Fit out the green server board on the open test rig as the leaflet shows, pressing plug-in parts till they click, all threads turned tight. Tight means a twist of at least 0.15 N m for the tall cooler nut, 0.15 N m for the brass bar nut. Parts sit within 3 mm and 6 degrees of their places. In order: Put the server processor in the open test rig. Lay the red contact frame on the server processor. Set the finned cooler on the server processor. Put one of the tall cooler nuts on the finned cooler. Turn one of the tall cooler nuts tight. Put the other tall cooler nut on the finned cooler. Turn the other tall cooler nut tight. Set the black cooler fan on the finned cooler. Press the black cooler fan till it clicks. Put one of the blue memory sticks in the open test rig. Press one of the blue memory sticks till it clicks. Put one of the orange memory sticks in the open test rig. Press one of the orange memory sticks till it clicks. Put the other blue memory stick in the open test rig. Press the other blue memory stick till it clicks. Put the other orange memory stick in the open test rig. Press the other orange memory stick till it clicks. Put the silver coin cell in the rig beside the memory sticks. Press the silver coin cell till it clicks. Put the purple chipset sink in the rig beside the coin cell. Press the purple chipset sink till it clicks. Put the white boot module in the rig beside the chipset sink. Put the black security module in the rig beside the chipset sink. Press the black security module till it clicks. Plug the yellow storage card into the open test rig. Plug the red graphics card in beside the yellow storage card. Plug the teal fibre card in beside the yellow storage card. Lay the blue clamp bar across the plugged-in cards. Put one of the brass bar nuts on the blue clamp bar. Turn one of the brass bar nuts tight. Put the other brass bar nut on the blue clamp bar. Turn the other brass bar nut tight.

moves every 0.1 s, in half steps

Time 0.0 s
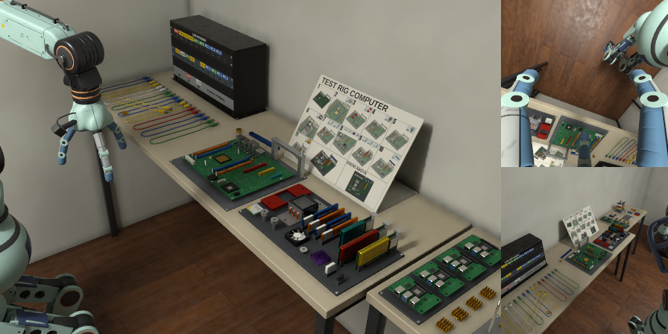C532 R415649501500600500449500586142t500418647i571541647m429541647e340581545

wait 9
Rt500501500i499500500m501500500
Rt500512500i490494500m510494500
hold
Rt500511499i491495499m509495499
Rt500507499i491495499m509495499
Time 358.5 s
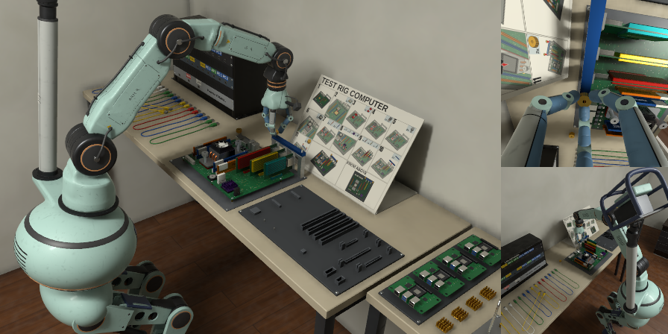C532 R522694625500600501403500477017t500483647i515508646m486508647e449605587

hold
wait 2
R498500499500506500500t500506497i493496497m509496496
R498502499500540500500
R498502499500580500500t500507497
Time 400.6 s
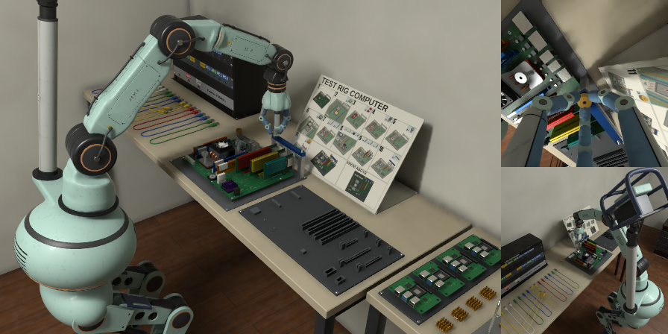C532 R523695625500600500588500453015t500485646i514507646m488508646e450605587

R500498500500508500500
R500498500500508500500
R500498500500508500500
R500500500500498500500
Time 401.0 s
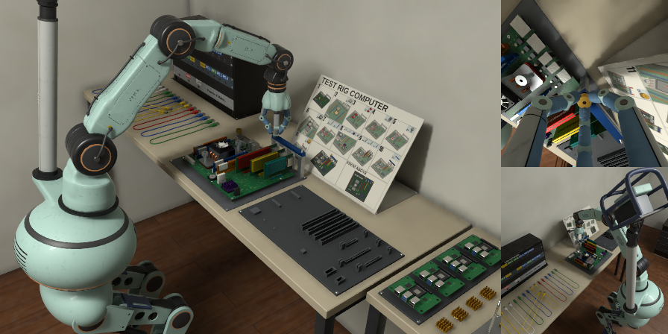C532 R523695625500600500586500450015t500484646i514507646m487508646e450605587

hold
hold
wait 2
Rt500513493i482493490m515488490
Rt500499500i499500500m501500500
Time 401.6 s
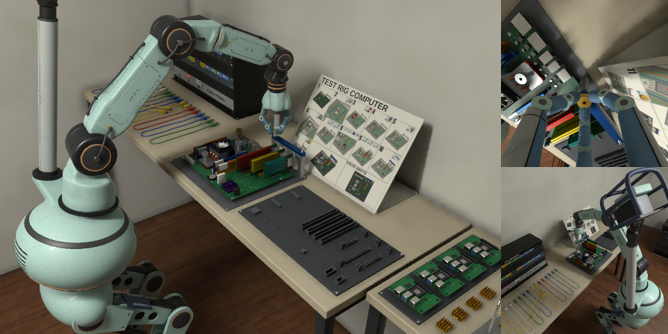C532 R523695625500600500588500452016t500484646i514507646m487508646e450605587

Rt500498500i502501500m498501500
R500496500t500496500i503503500m496501500
R500480500t500493500i505504500m492503500
R497464503500496500500t500493500i505505500m492503500
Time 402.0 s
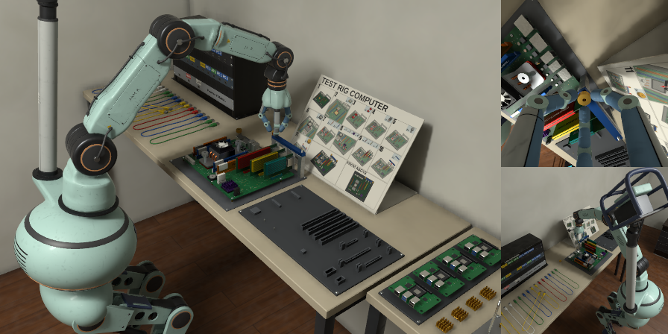C532 R523692625500600501587500451027t500478646i518510646m482511646e449605587

R487466519500476500500t500496500i504503500m495502500
R479476537500454500500
R473488548500438500500
R470496551500430500500
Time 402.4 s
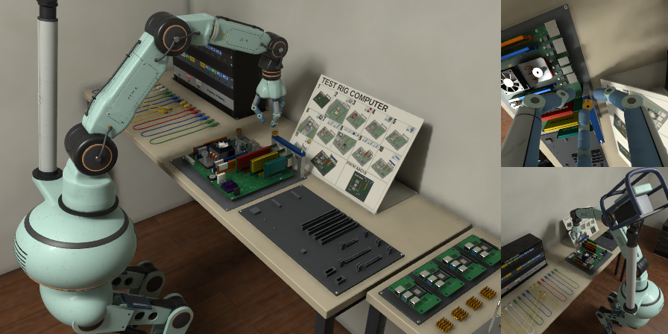C532 R518688633500600500599500486034t500475646i521512646m478512646e447603588

R468500550500428500500
R468500550500428500500
R469500553500426500500
R469500553500428500500
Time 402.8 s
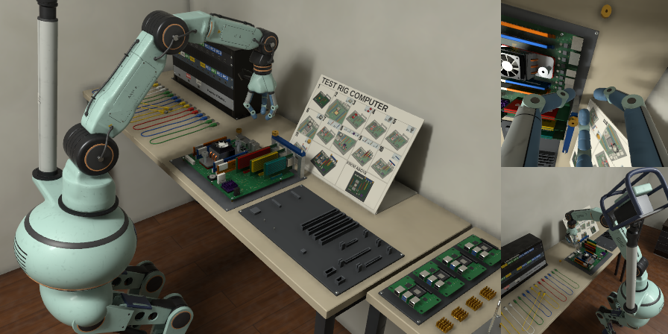C532 R511688644500600500592500540034t500475646i521512646m478512646e444604592

R467500552499426502500
R470500551499428502500
R469500553500428500500
R470502551500428500500
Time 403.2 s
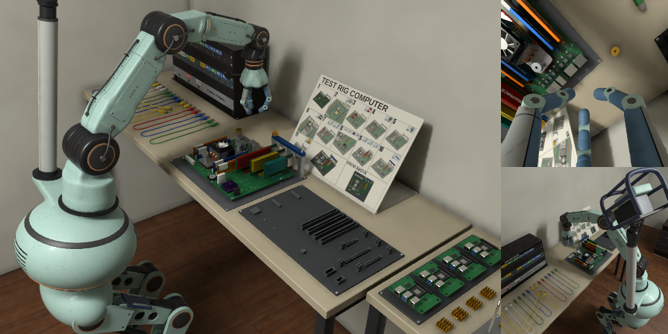C532 R504688656500600500558500582034t500475646i521512646m478512646e443605597

R468500550502428501500
R467502552502426501500
R470508551500428500500
R470516551500428500500
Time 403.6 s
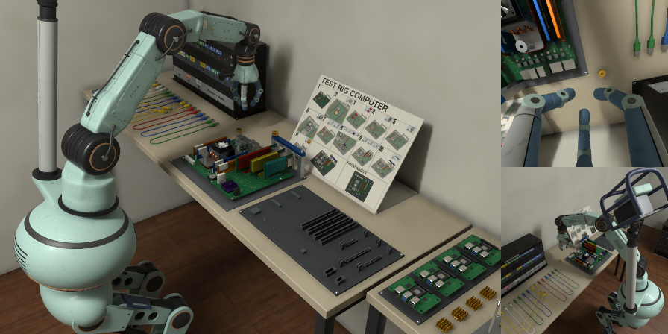C532 R497689667500600500506500600034t500475646i521512646m478512646e441608603

R471530547500438500500
R474544544500450500500
R480562533502470501500
R487572521502490501500
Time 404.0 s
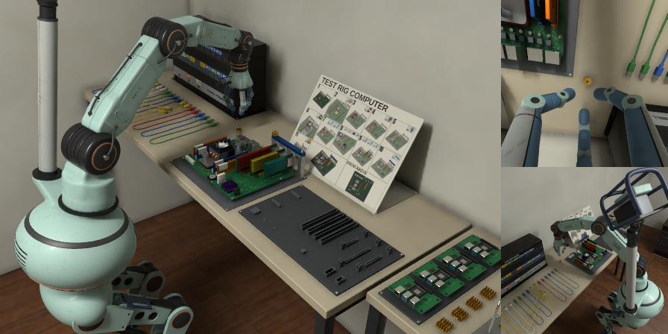C532 R492700675500600500476500597034t500475646i521512646m478512646e441612609

R492570510
R499560504
R500544500
R500532500
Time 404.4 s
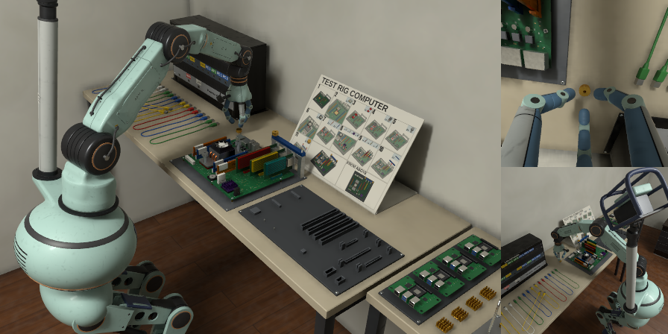C532 R492711676500600500476500597034t500475646i521512646m478512646e442617612

R500516500
hold
hold
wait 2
R500514500
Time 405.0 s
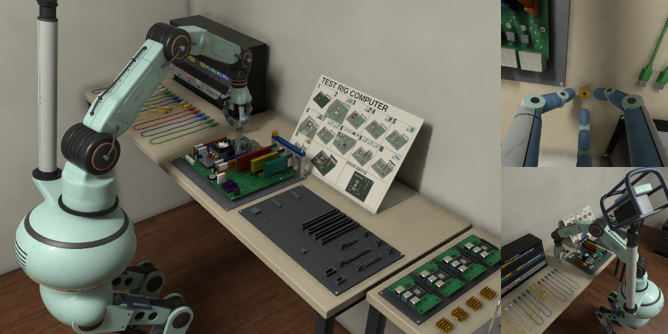C532 R492713676500600500476500597034t500475646i521512646m478512646e443617612

R500526500
R500530500
R500522500
R501514498
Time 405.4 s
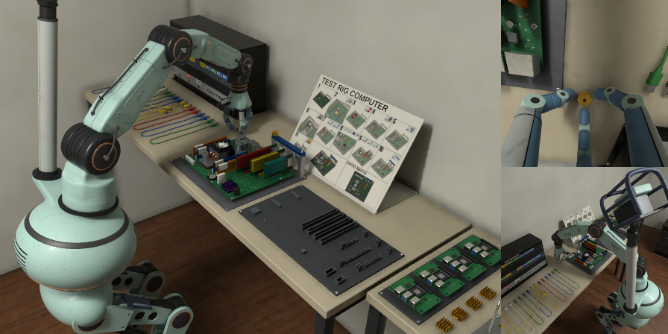C532 R492718676500600500476500597034t500475646i521512646m478512646e444619613

hold
R500500500
hold
Rt500504500i497498500m504498500
R499500502
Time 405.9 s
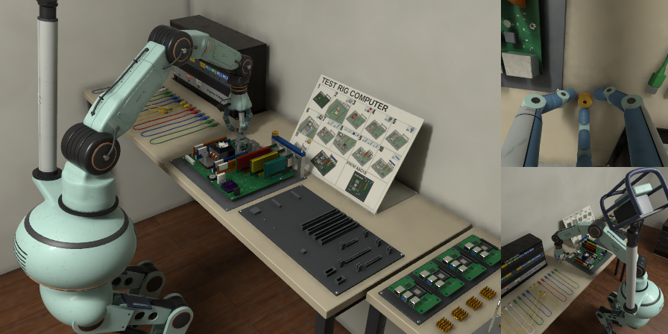C532 R492719676500600500476500597032t500476646i521512646m479512646e444619613

Rt500504500i497498500m504498500
Rt500504500i496498500m504498500
Rt500504500m504498500
Rt500504500i496498500m504498500
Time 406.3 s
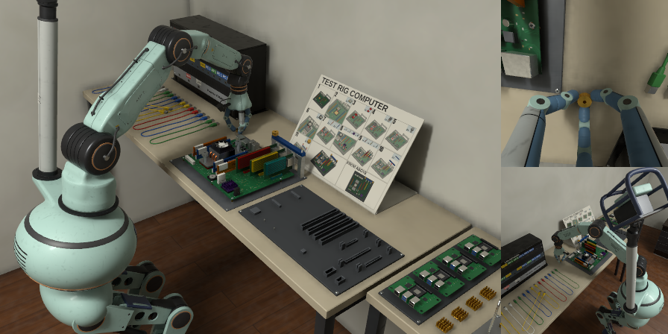C532 R492719676500600500476500597021t500482646i516510646m484509647e444620613

Rt500504500i496498500m504498500
Rt500499500i496498500m501500500
Rt500502499i497498498m504498498
Rt500506497i493496496m508495495
R500498500t500509496i490494494m512493494
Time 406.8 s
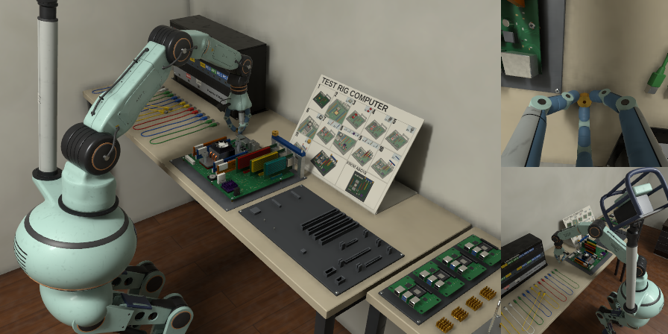C532 R492719676500600500476500597017t500483646i515508646m486508646e444620613

R500486500m511494494
R501470498
R501450498
R501432498m510494495
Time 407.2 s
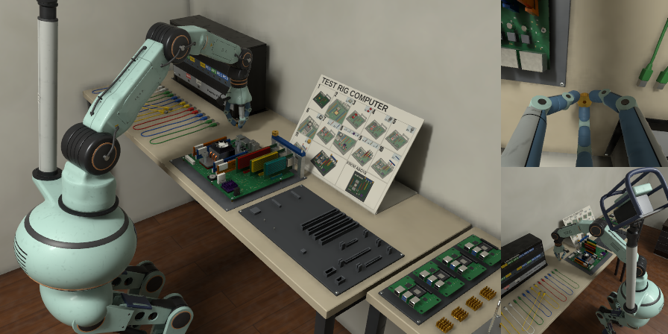C532 R492712676500600501476499597017t500483646i515508646m486508646e443617612

R501414496
R508406488498498499500
R522412467498490499500
R535428446499480502500
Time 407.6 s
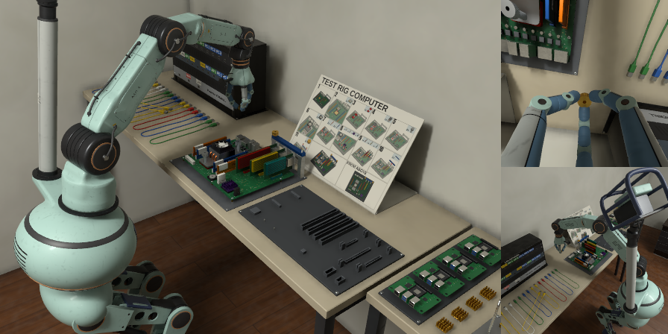C532 R495692671500600500471500596017t500483646i515508646m486508646e440610607

R546454427499468502500
R554478415500460500500
R557492412500456500500
R557498412500454500500
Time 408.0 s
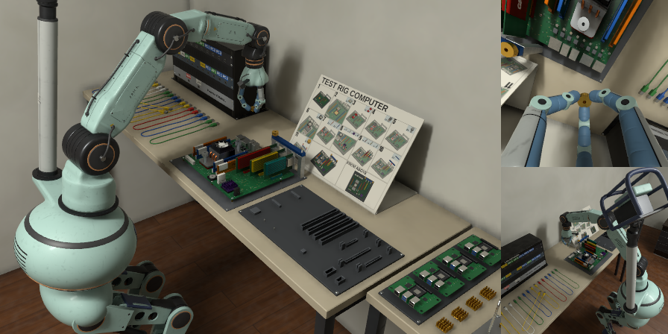C532 R506687653500600501444499583017t500483646i515508646m486508646e443605598

R557500412498454499500
R558500410498454499500
R556500409498456499500
R556500411500456500500
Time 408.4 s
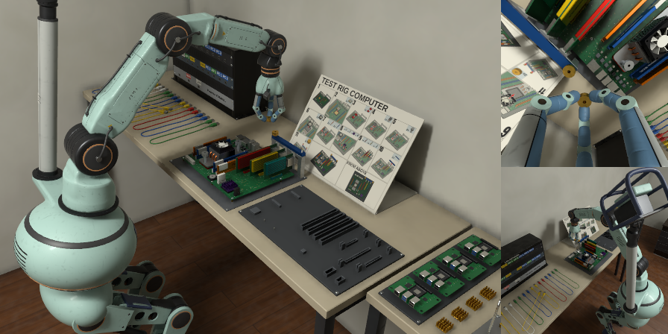C532 R519687633500600500419500559017t500483646i515508646m486508646e447604590

R558500410500454500500
R558500410498454499500
R558500410498454499500
R557500414501456498500
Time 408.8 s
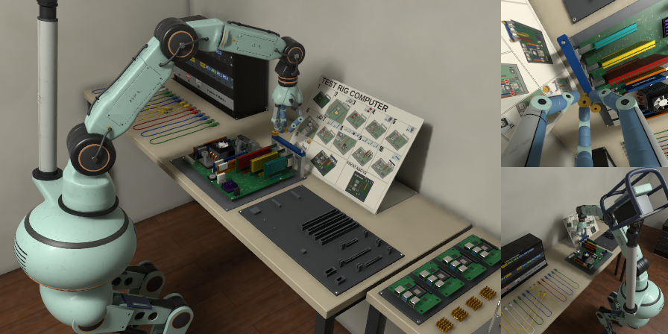C532 R532687614499600500404499529017t500483646i515508646m486508646e452606583

R550500420500460500500
R545500429498464499500
R538506443499472497500
R527512457500478500500m509494495
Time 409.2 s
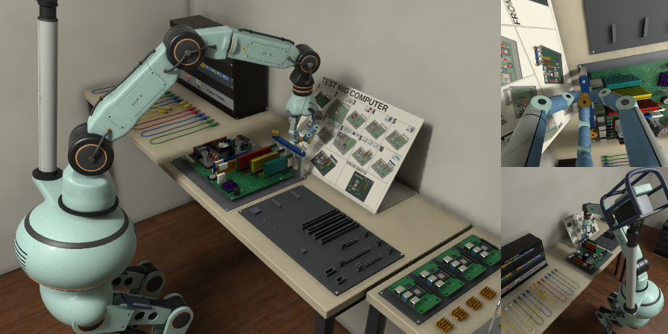C532 R541688600500600500400500505017t500483646i515508646m486508646e458609578

R515516474500488500500
R506522489
R500516500
hold
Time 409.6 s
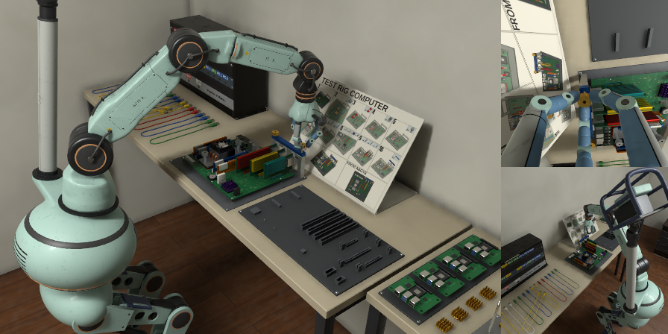C532 R542691598500600500400500502017t500483646i514508646m486507646e460611577

R500500500
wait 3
R502500501
R502504501
R502510501500498500500
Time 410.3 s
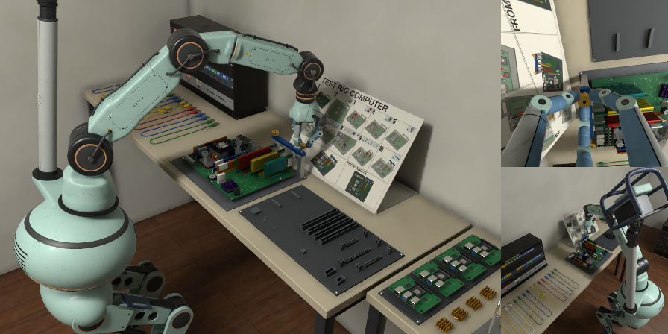C532 R543692598500600500400500502017t500483646i514508646m486507646e460611577

R500512500
R500510500
R500510500
R500508500
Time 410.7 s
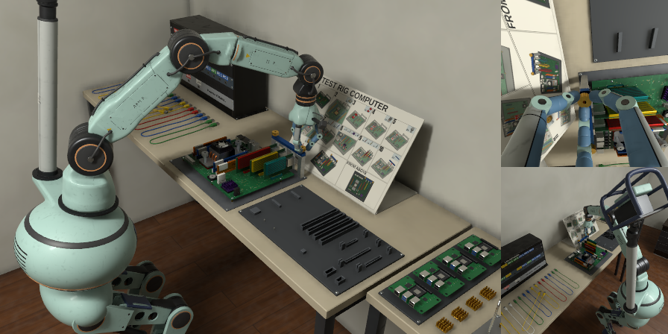C532 R543694598500600500400500501017t500484646i514508646m486507646e461612577

hold
R500500500
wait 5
R503500499500514500500
R503502499500554500500
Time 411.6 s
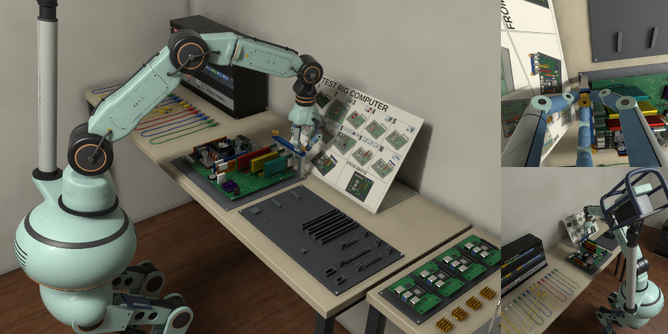C532 R543694598500600500400500502017t500484646i514508646m486507646e461612577

R503502499500590500500
R502502501500602500500
R502502501500606500500
R500502500498608499500
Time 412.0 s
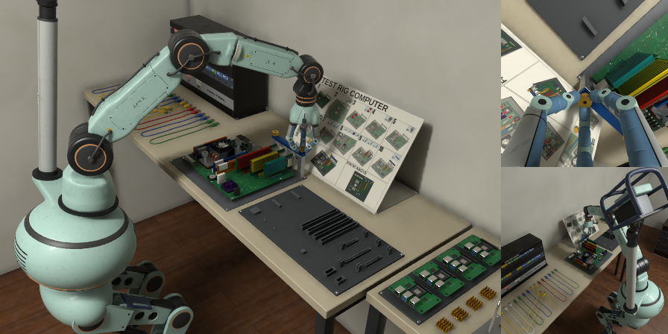C532 R543694598500600500427500568017t500484646i515508646m486508646e461612577

R500502500500608500500
R500502500500606500500
R500502500500608500500
R502504501500608500500
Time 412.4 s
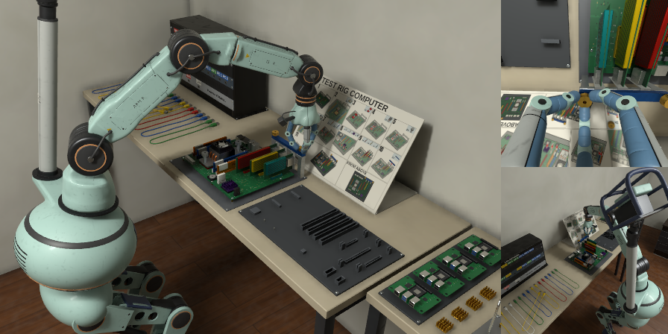C532 R543694598500600500488500599017t500484646i515508646m486508646e461612577

R502502501500608500500
R500502500500606500500m508493496
R500502500500608500500
R500502500501606498500
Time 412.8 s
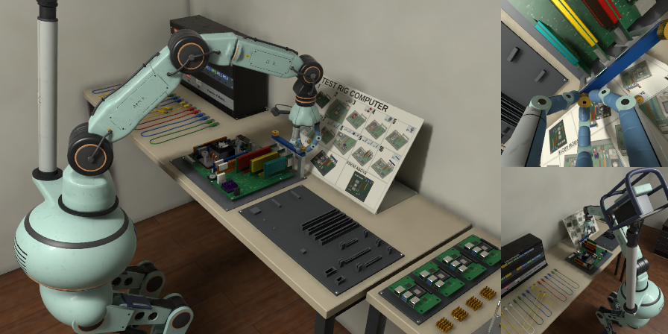C532 R543694598500600500570500571017t500484646i515508646m486507646e461612577

R502502501501606498500
R502502501500606500500
R502504501502606501500
R500502500500606500500
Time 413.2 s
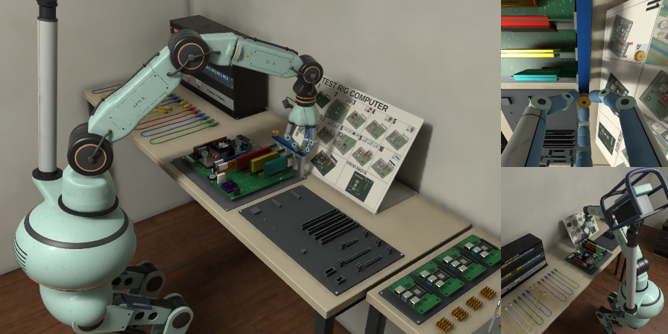C532 R543694598500600500600500500017t500483646i514507645m486507646e461612577

R500502500500606500500
R502502501501606498500
R502502501501606498500
R502502501500606500500
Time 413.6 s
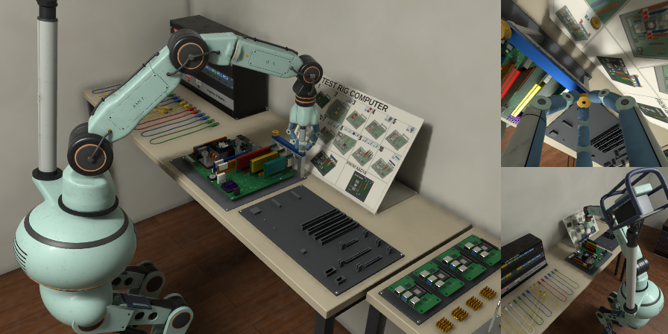C532 R543694598500600500570500429017t500483646i514508645m486507646e461612577

R502502501500606500500
R502502501501606498500
R502502501501606498500t500509496i492496496
R502502501500608500500
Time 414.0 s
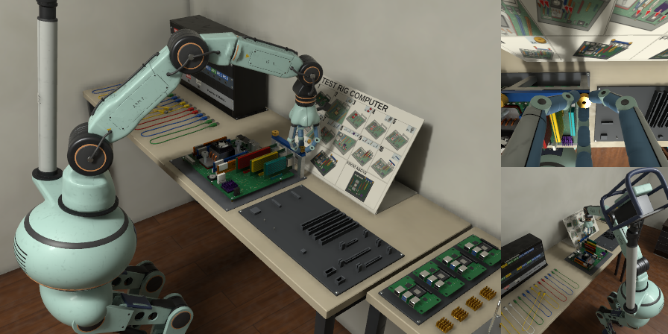C532 R543694598500600500499500400017t500483646i514508645m485507646e461612577

R502502501500608500500
R502502501501606498500
R502500501501608498500
R502500501500602500500i492494496m510494495
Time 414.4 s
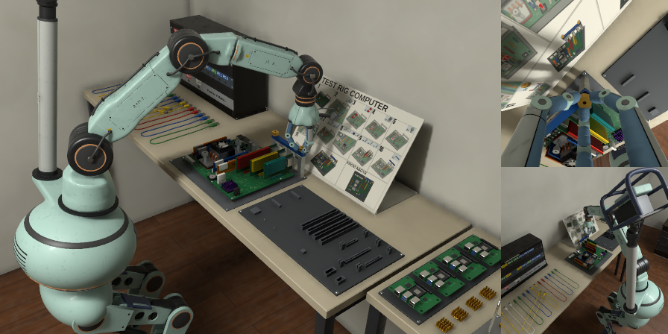C532 R543694598500600500428500431017t500484646i514509646m485507647e461612577

R502502501500572500500
hold
R501500498500506500500
hold
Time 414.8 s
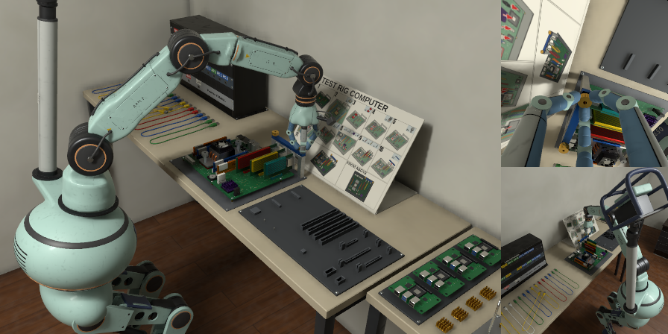C532 R543694598500600500410500457017t500484646i514508646m486508646e461612577

Rt500506497i492495496m508494495
R500502500t500503499i497498498m504497498
Rt500499500i501500500m499500500
Rt500497500i502501500m498501500
Ri502501500m498501500
hold
